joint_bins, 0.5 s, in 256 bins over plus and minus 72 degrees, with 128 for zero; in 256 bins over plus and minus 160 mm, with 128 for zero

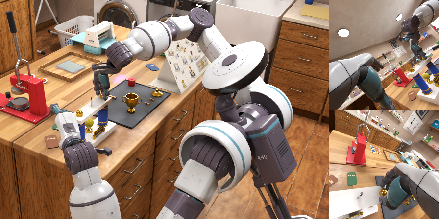R joints 155 17 -98 105 83 -99 112, 692 81 182, 0 -1 -100, 88 -47 0, 27, tips 21 34 153, 34 81 155, 9 82 154. L joints 39 45 47 134 85 -67 -5, 564 430 223, 69 -31 -66, -59 28 -76, 119, tips 21 14 152, 30 -130 154, 6 -130 154. Torso joints 283. Base. Camera -403 1302 1081, 47 -73 -51, -81 -58 8

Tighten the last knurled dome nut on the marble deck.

116 150 139 136 129 177 31 68 128 128 128 128 128 128 128 128 128 128 128 128 128 128 128 128 255 128 128 128 128 128 128 128 128 128 129 128 128 128
